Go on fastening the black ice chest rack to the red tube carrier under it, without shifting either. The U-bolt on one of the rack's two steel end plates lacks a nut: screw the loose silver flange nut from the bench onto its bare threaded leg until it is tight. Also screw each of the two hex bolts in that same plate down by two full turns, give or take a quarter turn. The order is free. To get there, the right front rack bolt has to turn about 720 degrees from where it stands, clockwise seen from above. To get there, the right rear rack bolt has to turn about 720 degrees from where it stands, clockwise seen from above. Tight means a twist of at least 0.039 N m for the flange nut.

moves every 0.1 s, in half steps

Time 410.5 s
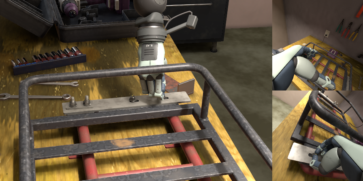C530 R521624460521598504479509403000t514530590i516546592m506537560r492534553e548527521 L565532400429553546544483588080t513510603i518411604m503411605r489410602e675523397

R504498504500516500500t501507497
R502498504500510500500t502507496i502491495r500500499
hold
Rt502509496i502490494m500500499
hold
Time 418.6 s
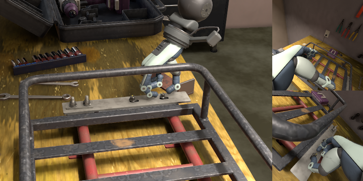C530 R521624460515598486408509462010t514524590i515555591m505537561r492534554e562519511 L565532400429553546544483588080t513510603i518411604m503411605r489410602e675523397

R498498500498432500500
R500498500498432500500m500500501
R500498500500432500500
R500498498500430502500
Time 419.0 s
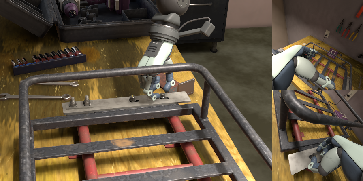C530 R521624460521598495439509421009t514524590i515555591m505536562r492534555e554521519 L565532400429553546544483588080t513510603i518411604m503411605r489410602e675523397

R502500498500432502500
R502500500500438500500
R502498500500446500500
R502498500498460500500
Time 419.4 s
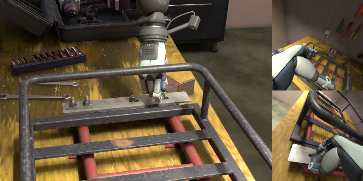C530 R521624459520598505479509403009t514524590i515555591m505536562r492534555e549527521 L565532400429553546544483588080t513510603i518411604m503411605r489410602e675523397

R502500502498474500500
R502500502500486500500
hold
hold
hold
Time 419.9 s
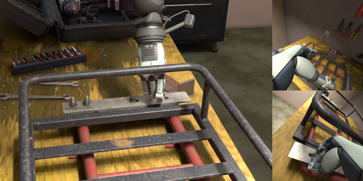C530 R522624459520598506488509401009t514524590i515555591m505536562r492534555e547528520 L565532400429553546544483588080t513510603i518411604m503411605r489410602e675523397

R500500502500498500500t500503500i500497500
R500500504500494500500t500505500i500495500
hold
Ri500495500
